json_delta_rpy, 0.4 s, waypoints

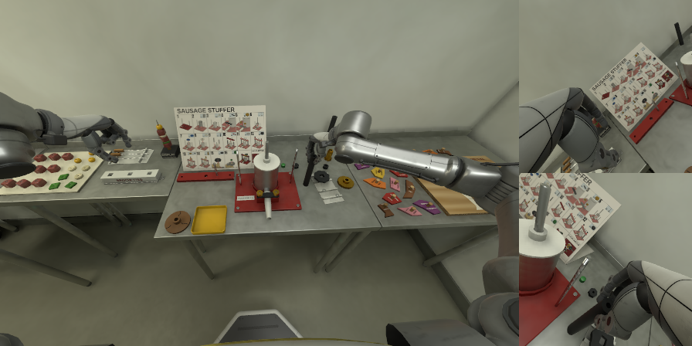R 661 -253 162, 0 0 -100, 97 26 0, 16, tips 16 33 134, 27 66 135, 6 66 135, -11 44 64. L 558 377 313, 17 -5 -98, -95 25 -18, 26, tips 14 -22 134, 17 -80 135, 6 -47 80, -11 -43 71. Base. Head -3 46. Camera 135 -4 638, 69 -4 -72, -5 -100 0

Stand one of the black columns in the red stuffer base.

{"right": {"position": {"x": 0.5, "y": 1.4, "z": 31.9}, "rotation": {"roll": 0.1, "pitch": -0.2, "yaw": 0.1}, "grip": 0.01, "thumb": {"thumb_x": 1.5, "thumb_y": 18.5, "thumb_z": -5.9}, "index": {"index_x": -2.6, "index_y": -9.6, "index_z": -3.0}, "middle": {"middle_x": 0.2, "middle_y": -8.5, "middle_z": -2.9}, "ring": {"ring_x": 0.0, "ring_y": 1.1, "ring_z": -3.0}}, "left": {"thumb": {"thumb_x": -0.1, "thumb_y": 0.7, "thumb_z": 0.0}, "index": {"index_x": -0.1, "index_y": 0.7, "index_z": -0.1}, "middle": {"middle_x": -0.1, "middle_y": -0.1, "middle_z": 0.2}, "ring": {"ring_x": 0.0, "ring_y": -0.2, "ring_z": 0.1}}, "head": {"pan": -0.3, "tilt": 0.0}}
